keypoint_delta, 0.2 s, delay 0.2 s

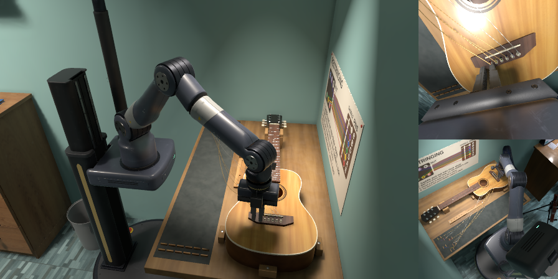R 113 710 675, 1 100 1, 96 -1 -27, 9. Base. Camera 816, -2 54 84, 100 4 0

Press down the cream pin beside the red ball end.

R500490501496500502504500499 B500500500
